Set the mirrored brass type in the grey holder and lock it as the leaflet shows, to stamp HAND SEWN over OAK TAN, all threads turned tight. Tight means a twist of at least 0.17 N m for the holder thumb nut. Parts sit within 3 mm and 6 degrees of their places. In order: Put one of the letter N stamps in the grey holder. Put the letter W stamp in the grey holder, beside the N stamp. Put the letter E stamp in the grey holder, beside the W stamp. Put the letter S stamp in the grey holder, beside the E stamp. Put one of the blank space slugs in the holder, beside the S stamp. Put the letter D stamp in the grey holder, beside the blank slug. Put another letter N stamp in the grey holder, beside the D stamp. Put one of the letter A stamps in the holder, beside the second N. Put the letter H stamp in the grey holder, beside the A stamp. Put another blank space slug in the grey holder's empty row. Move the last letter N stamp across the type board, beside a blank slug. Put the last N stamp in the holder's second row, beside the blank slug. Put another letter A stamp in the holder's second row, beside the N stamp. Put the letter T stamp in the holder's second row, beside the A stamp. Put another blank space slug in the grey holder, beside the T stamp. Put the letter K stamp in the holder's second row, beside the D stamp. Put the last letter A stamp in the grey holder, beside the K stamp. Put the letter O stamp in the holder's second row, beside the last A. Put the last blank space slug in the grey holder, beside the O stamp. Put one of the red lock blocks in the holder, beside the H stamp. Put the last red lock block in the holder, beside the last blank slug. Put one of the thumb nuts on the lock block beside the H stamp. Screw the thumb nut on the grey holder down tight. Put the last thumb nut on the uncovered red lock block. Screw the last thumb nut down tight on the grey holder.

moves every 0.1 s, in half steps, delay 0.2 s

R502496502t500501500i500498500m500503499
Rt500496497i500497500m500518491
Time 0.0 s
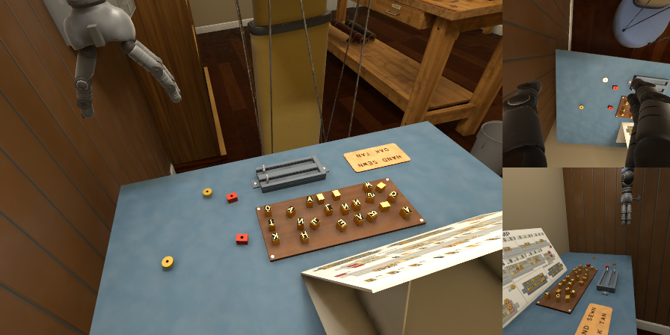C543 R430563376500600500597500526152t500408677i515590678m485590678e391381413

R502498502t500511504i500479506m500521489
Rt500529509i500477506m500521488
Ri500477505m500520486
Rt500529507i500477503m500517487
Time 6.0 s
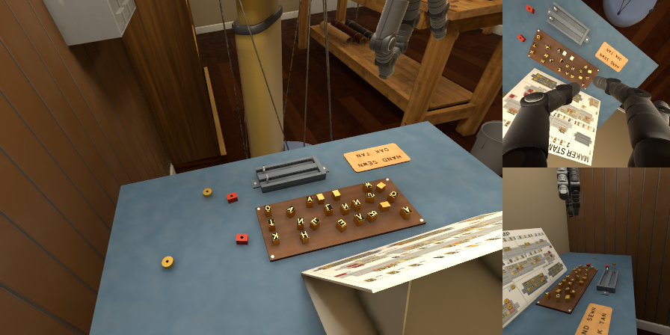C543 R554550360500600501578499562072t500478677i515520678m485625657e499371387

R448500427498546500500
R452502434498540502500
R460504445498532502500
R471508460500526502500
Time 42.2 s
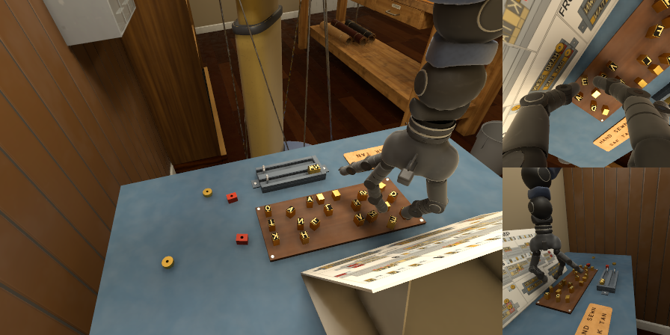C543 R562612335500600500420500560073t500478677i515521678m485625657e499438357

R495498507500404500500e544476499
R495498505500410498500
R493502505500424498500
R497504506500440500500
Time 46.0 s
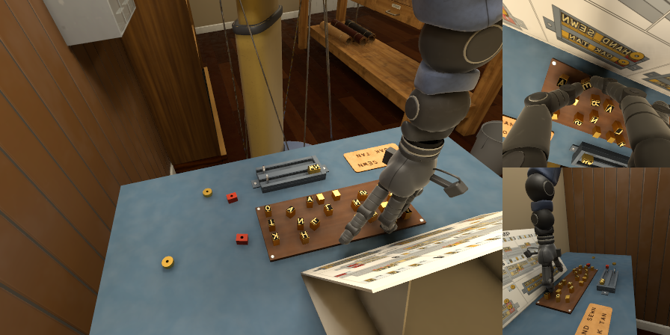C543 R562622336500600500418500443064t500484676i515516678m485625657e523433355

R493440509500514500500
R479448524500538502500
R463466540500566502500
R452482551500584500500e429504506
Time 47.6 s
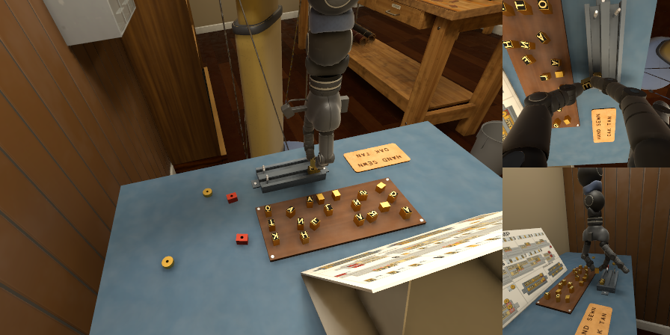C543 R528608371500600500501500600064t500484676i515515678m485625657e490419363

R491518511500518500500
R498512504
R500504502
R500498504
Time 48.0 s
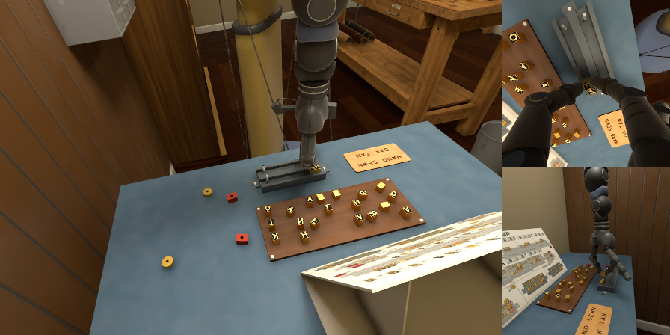C543 R524613375500600500525500597064t500484676i515515678m485625657e487423363

hold
hold
hold
hold
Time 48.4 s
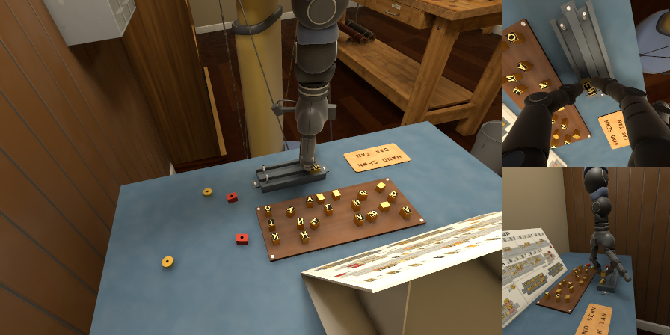C543 R524613375500600500525500597064t500484676i515515678m485625657e487424363

R500498502
R500500500
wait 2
R500496504
hold
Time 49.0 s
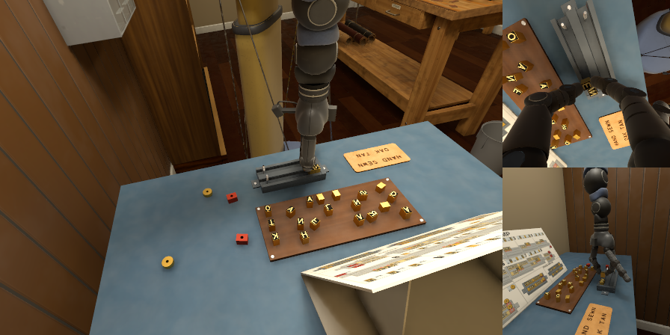C543 R524614375500600500525500597064t500484676i515515678m485625657e487424363

hold
R500506504
R501516506500498500500
R501518506
R500514502
R500508502
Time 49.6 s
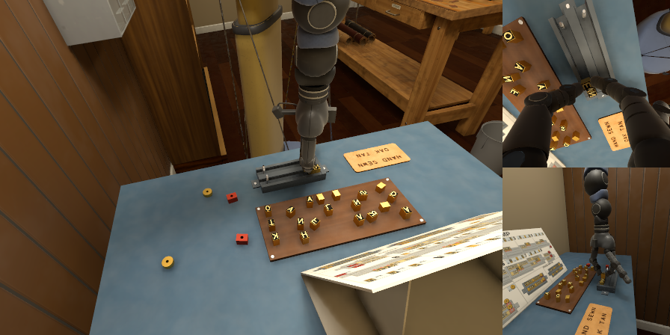C543 R524616375500600500524500597064t500484676i515515678m485625657e486427362

R500502502
R502500502
R502502504
R502502504
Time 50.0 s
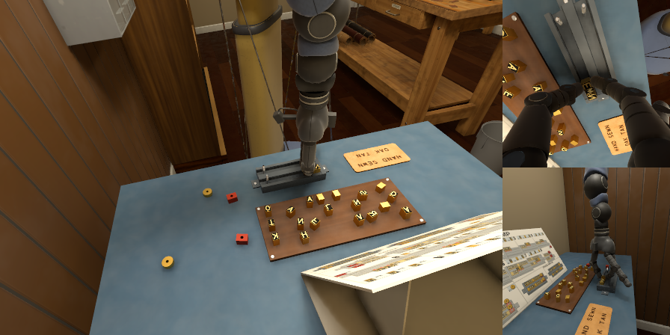C543 R525618375500600500524500597064t500484676i515515678m485625657e485430362

R502502502
hold
hold
hold
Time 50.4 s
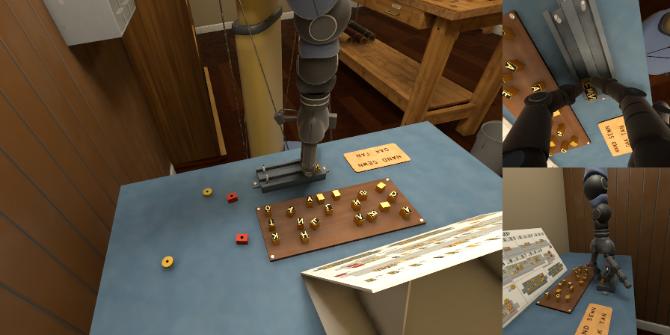C543 R525619375499600500524500597064t500483676i515515678m485625657e485431362

Rt500493500i500507500
Rt500490500i500510500
Rt500487500i500512500
Rt500494500i500507500
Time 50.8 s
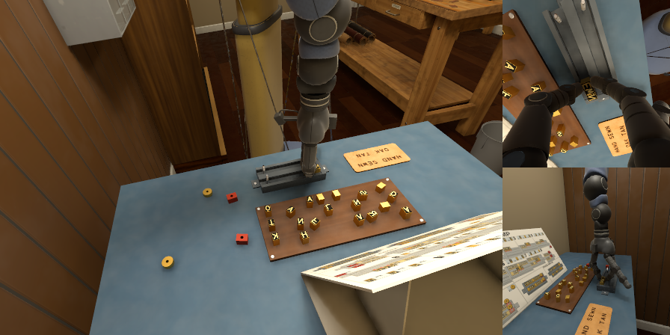C543 R525619375499600500524500597066t500482676i515516678m485625657e485432362

Rt500502500i500499500
Rt500506500i500495500
hold
hold
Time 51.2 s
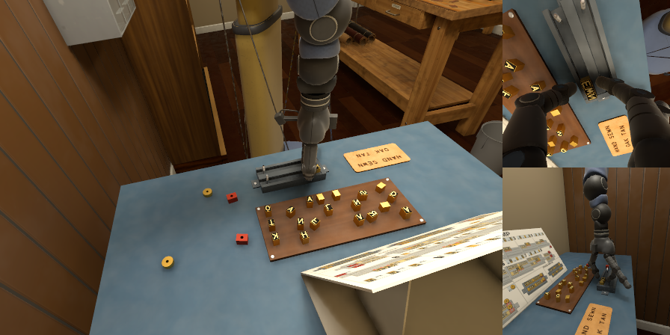C543 R525619375500600500524500597080t500473676i515526678m485625657e485432362

hold
hold
R500484504
R500470502500498500500
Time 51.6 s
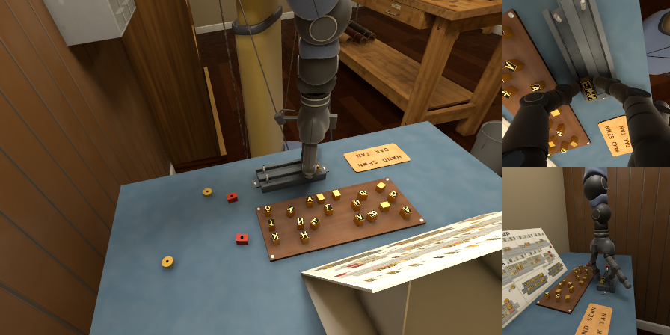C543 R525619375500600500524500597073t500478676i515521678m485625657e485432362

R506460497500488500500
R517458492500476500500
R533468480500454500500
R546484471500432498500e515502496
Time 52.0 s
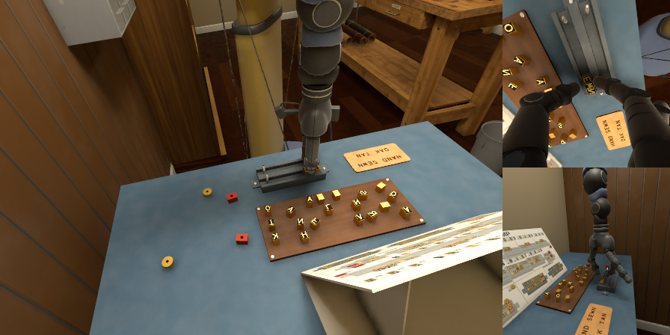C543 R526613374499600500518500598073t500478676i515521678m485625657e486426362

R555494464500420500500e515516492
R559496459500414500500e509526491
R561496459500412500500e507530491
R561498463498414498500e511532489
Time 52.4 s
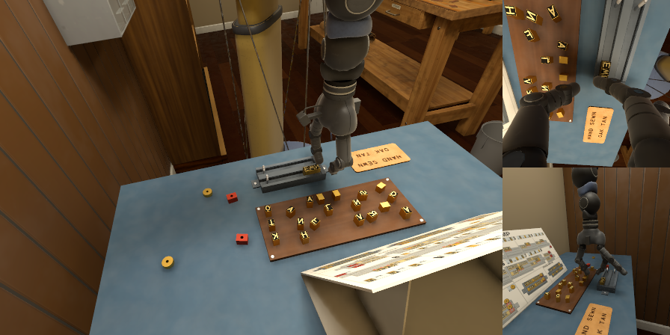C543 R537610367500600500466500594073t500478676i515521678m485625657e490424362

R556500466498420498500
R550504470498428500500
R537514476498446500500
R524522485500464500500
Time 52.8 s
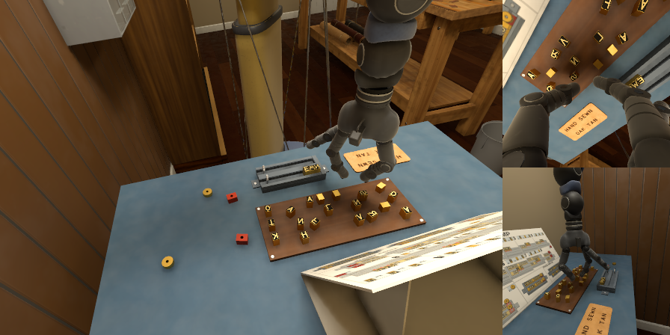C543 R550611358500600500417500556073t500478676i515521678m485625657e492430360

R511518493500482500500
R502514500498494500500
hold
R500500504
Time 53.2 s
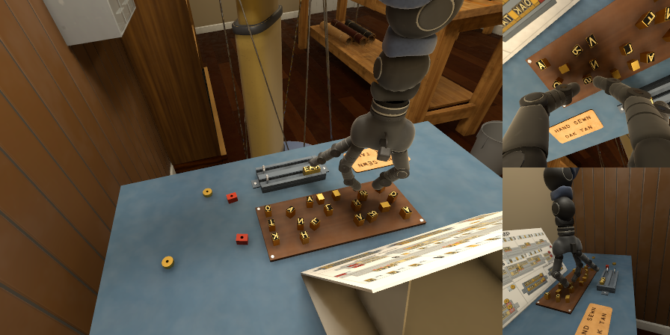C543 R554615355499600501406499535073t500478676i515521678m485625657e491440359

hold
hold
hold
R496504502
R494510503
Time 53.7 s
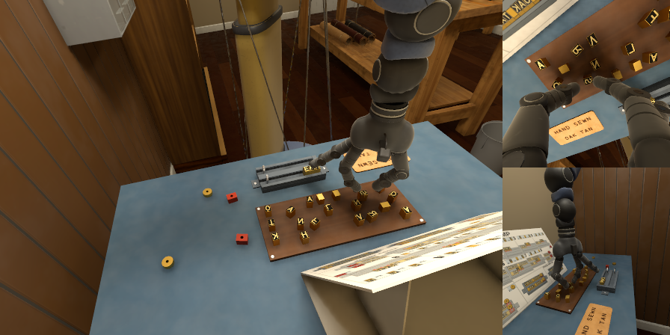C543 R555616355500600500406500535073t500478676i515521678m485625657e490442359

R496516503
R498516504
R498514504
R500508502
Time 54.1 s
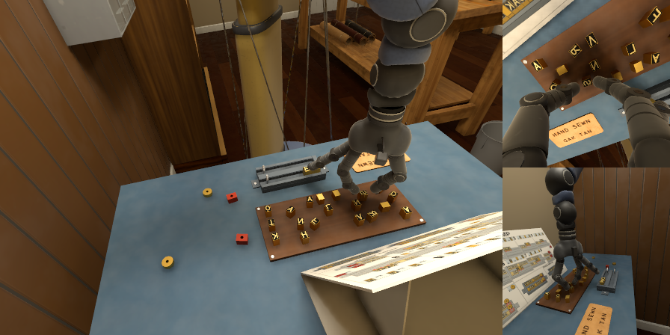C543 R554619355500600500406500535073t500478676i515521678m485625657e488445359

R500504502
R500500502
hold
hold
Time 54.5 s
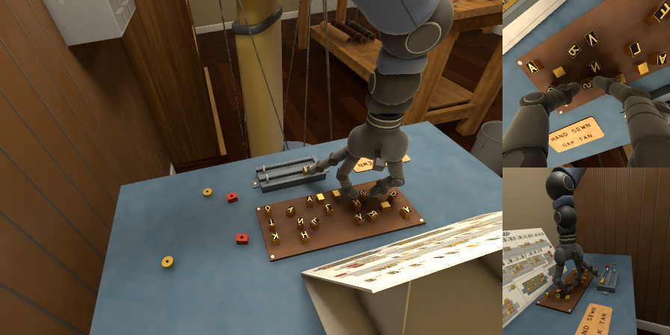C543 R554622355500600500406500535073t500478676i515521678m485625657e486450359

Rt500506500i500494500
hold
hold
Rt500503500i500497500
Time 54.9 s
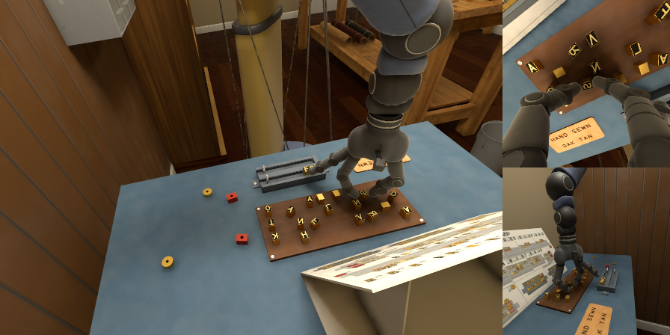C543 R554622355500600500406500535069t500480676i515519678m485625657e486450359

Rt500505500i500495499
Rt500506500i500493499
Rt500507499i500491498
Rt500507498i500489497
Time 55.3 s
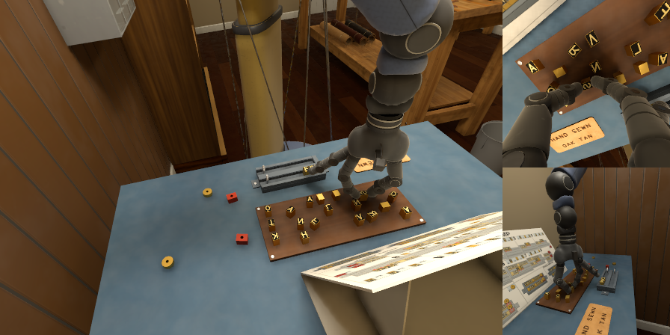C543 R554622355500600500406500535065t500483677i515517679m485625657e486450359

Rt500507497i500487495
Rt500507496i500486494
hold
hold
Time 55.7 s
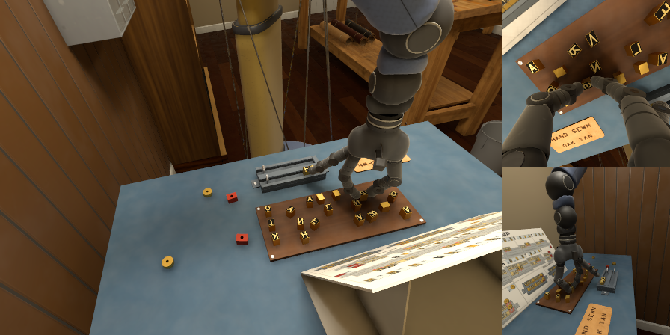C543 R554622355500600500406500535064t500484678i515516679m485625657e486450359

R498484502
R498466504
R500450504500502500500
R495442505500508500500
R474446517500534498500
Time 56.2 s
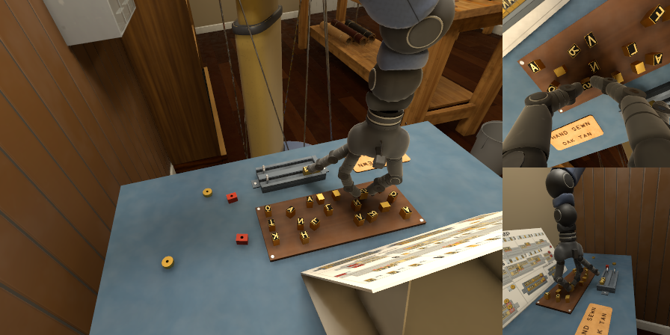C543 R554619356500600500406500535064t500483677i515515679m485625657e488445359

R448458530500562500500
R431476540502582500500e494448513
R424488543502592500500e488464513
R424496543500596500500e485476510
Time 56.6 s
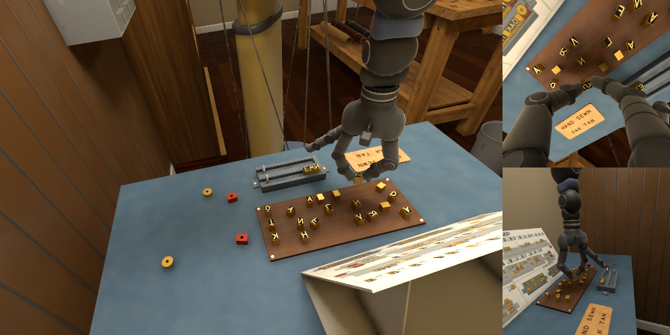C543 R548608359500600499418500557064t500483677i515515679m485625657e492428360

R426498544500596500500
R429500542500590500500
R437504537502578500500
R452512529502560500500
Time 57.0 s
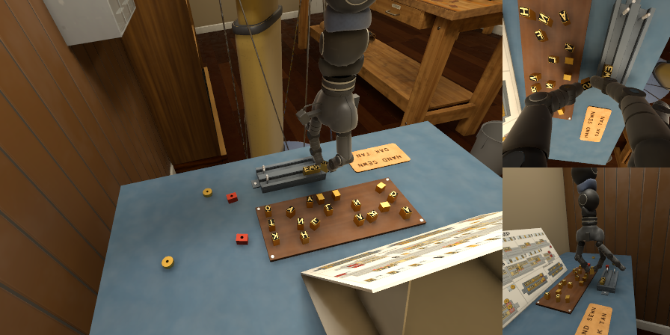C543 R532607368500600500476500597064t500483677i515515679m485625657e490420363

R467522520500540502500
R482522512500520502500
R495516505
R500506502
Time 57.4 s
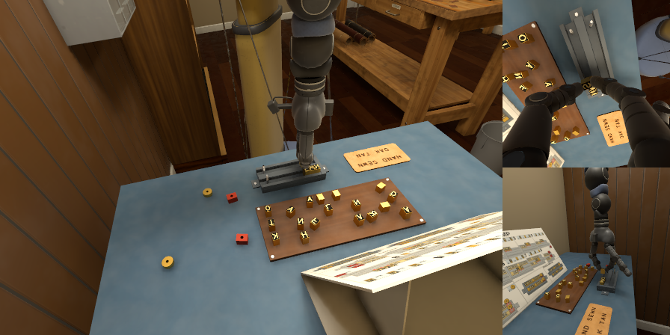C543 R522611374500600500522500597064t500483677i515515679m485625657e486421364

R500500502500500500500
R500496504
hold
hold
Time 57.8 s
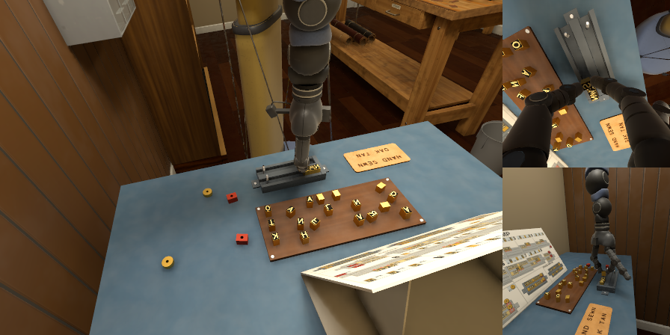C543 R521613374500600500525500597064t500483677i515515679m485625657e486423363

hold
R500508502
R498516504500498500500
R498518504
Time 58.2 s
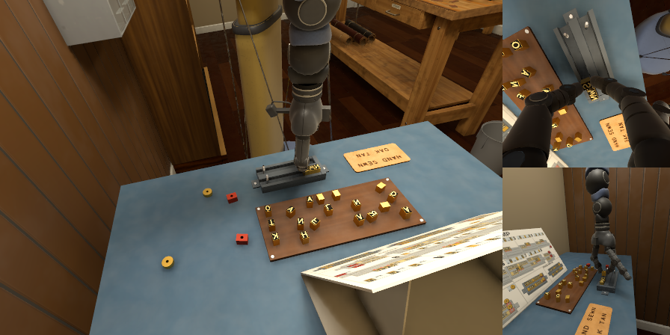C543 R521613374500600500525500597064t500483677i515515679m485625657e486423363

R500514502
R500508502498500500500
R500504502
R502502504
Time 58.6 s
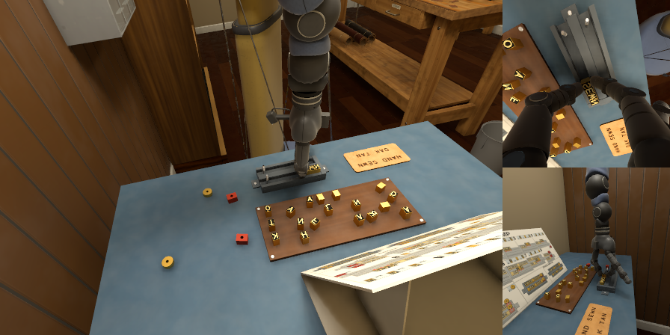C543 R521618374500600500525500597064t500483677i515515679m485625657e484428363

R503502504
R502502502
R502502502
hold
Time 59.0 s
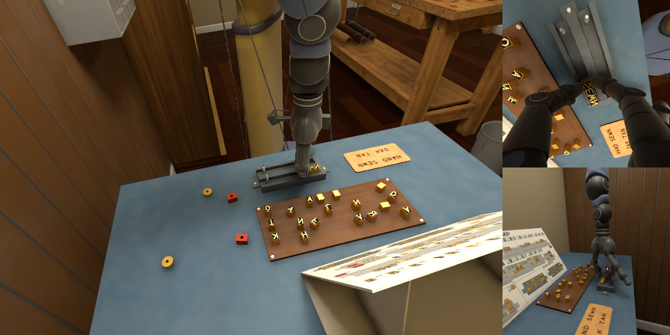C543 R521619375500600500525500597064t500483677i515515679m485625657e484430362

hold
hold
Rt500489500i500507500
Rt500485499i500511500
Rt500486498i500512500
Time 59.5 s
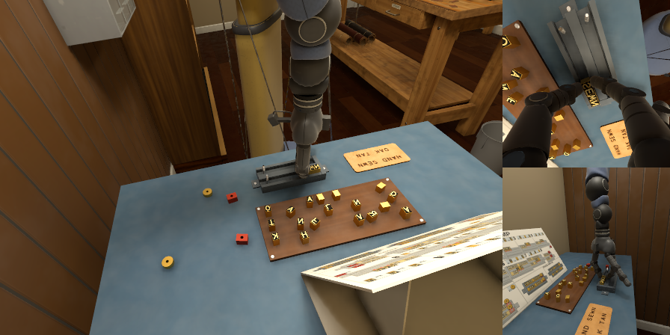C543 R522619375500600500525500597065t500483677i515515679m485625657e484430362

Rt500495500i500507500
Rt500504501i500499500
Rt500508501i500495500
hold
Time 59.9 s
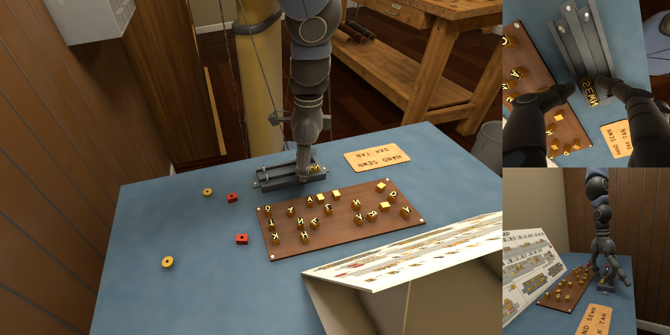C543 R522619375500600500525500597083t500470676i515526678m485625657e484430362

Rt500504500
hold
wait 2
R500482502
R502468502500498500500
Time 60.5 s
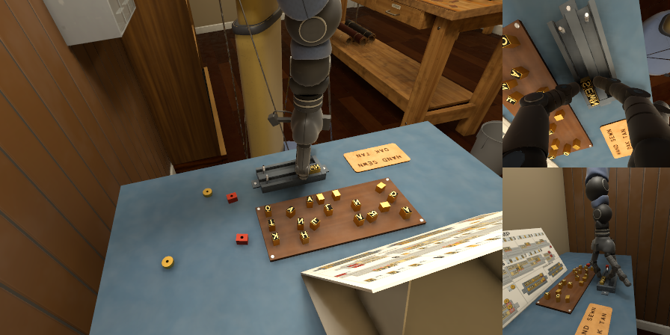C543 R522619375500600500525500597073t500477677i515521678m485625657e484430362

R513460495500486500500
R526460483500470500500
R548470469500446500500e518488498
R566484457500426500500
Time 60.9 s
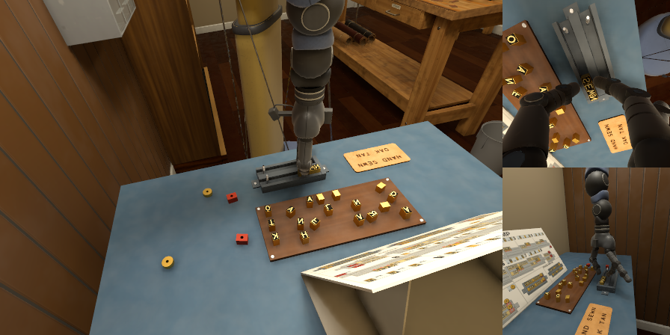C543 R523614374500600500520500598073t500477677i515521678m485625657e485425363

R579492447500412500500
R585496446500408500500
R583498447500408500500
R583498447498408500500e504558486
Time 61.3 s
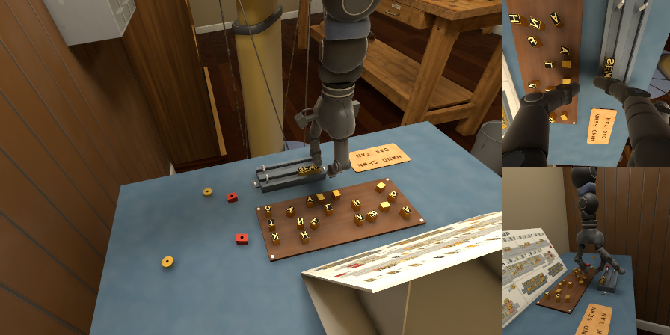C543 R536610365500600500469500595073t500477677i515521678m485625657e488425362

R576500451498414498500
R572504456498422500500
R556514466498438500500
R535524478498460500500e462610501
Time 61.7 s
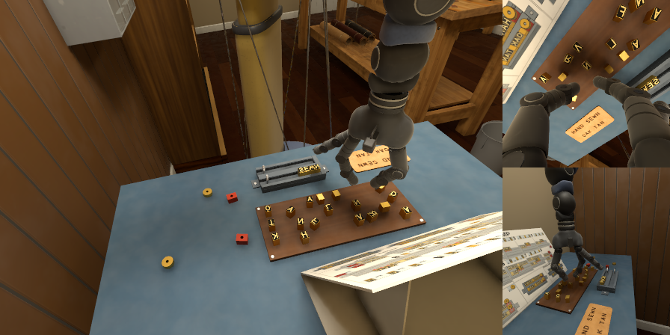C543 R554611353500600500416500554073t500477677i515521678m485625657e489436359

R516522488498480498500e453604506
R504516498e452592514
R500504502498498500500e464564512
R497502506e481540508
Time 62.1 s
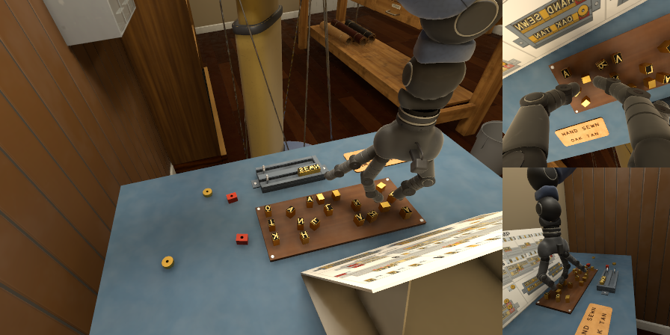C543 R563616347500600501403500523073t500477677i515521678m485625657e483456360

hold
hold
R498496502
hold
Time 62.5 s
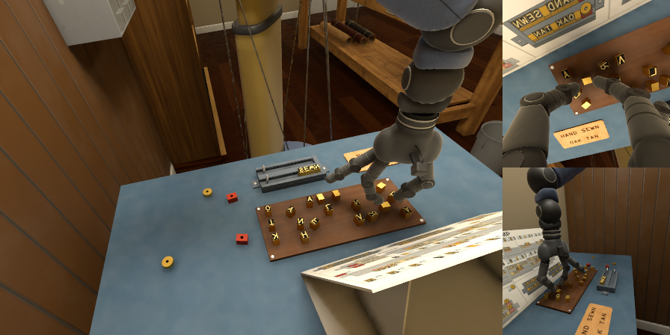C543 R563617347500600500402500522073t500477677i515521678m485625657e479463361

hold
hold
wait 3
R496494503
hold
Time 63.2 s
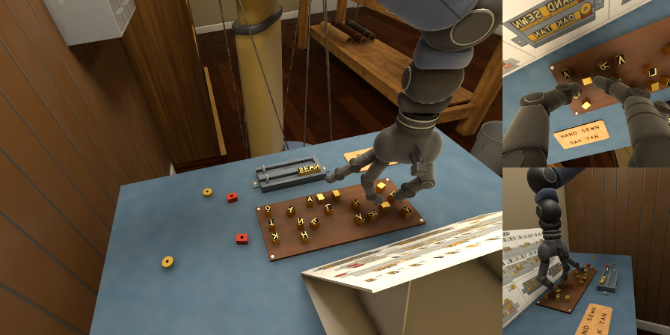C543 R563617347500600500402500522073t500477677i515521678m485625657e479463361

hold
hold
R498504502
R498510502
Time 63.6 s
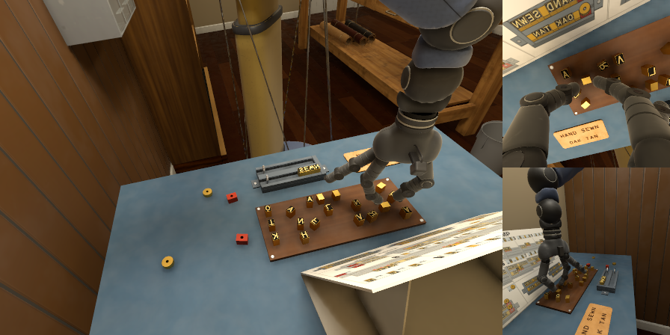C543 R563617347500600500402500522073t500477677i515521678m485625657e480461360

R496514502e466570516
R498516504e466572518
R498514504e476562515
R500508502
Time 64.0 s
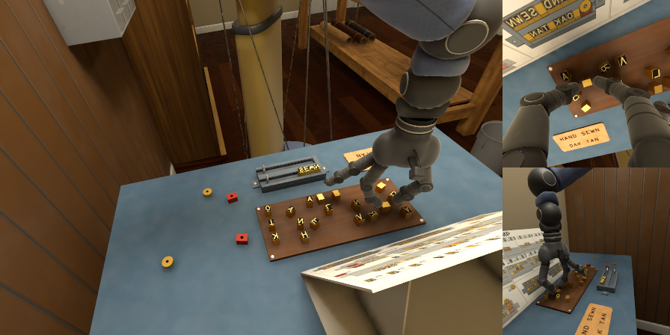C543 R563620347500600500402500522073t500477677i515521678m485625657e476469362

R500504502
hold
R498498504
hold
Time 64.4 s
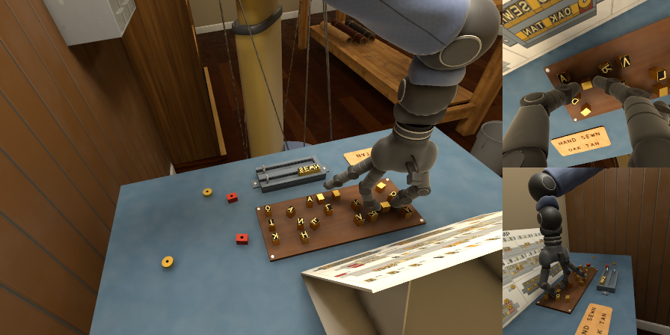C543 R563622347500600500402500522073t500477677i515521678m485625657e473477364

hold
hold
Rt500507500i500494500
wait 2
Ri500496500
